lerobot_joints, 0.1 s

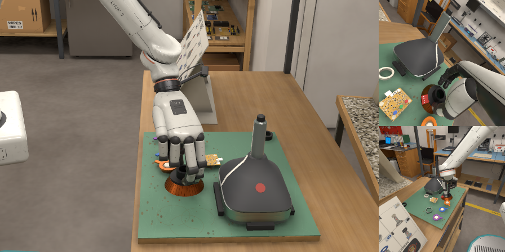R joints 14 26 116 -70 51 106, 541 -246 68, -1 1 -100, 2 -100 -1, 58, tips 22 27 177, 34 106 178, 9 106 178, -14 57 94, -30 55 84. Torso joints 522. Base. Camera 173 -1197 720, 33 82 -46, 93 -35 3
{"j1.pos": 14.0, "j2.pos": 26.4, "j3.pos": 116.0, "j4.pos": -70.4, "j5.pos": 50.8, "j6.pos": 106.5, "grip.pos": 42, "thumb_x.pos": 21.6, "thumb_y.pos": 27.0, "thumb_z.pos": 176.6, "index_x.pos": 33.6, "index_y.pos": 105.8, "index_z.pos": 178.1, "middle_x.pos": 9.0, "middle_y.pos": 106.2, "middle_z.pos": 177.9, "ring_x.pos": -14.2, "ring_y.pos": 57.2, "ring_z.pos": 93.8, "little_x.pos": -30.5, "little_y.pos": 55.1, "little_z.pos": 84.4, "t1.pos": 521.9, "forward.pos": 0.0, "left.pos": 0.0, "turn_left.pos": 0.0}

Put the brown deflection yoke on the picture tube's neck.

{"j1.pos": 14.0, "j2.pos": 26.4, "j3.pos": 116.0, "j4.pos": -70.4, "j5.pos": 50.7, "j6.pos": 106.5, "grip.pos": 35, "thumb_x.pos": 21.6, "thumb_y.pos": 32.0, "thumb_z.pos": 176.6, "index_x.pos": 33.6, "index_y.pos": 100.6, "index_z.pos": 178.1, "middle_x.pos": 9.0, "middle_y.pos": 101.0, "middle_z.pos": 177.9, "ring_x.pos": -14.3, "ring_y.pos": 57.3, "ring_z.pos": 94.0, "little_x.pos": -30.1, "little_y.pos": 55.1, "little_z.pos": 84.3, "t1.pos": 521.9, "forward.pos": 0.0, "left.pos": 0.0, "turn_left.pos": 0.0}
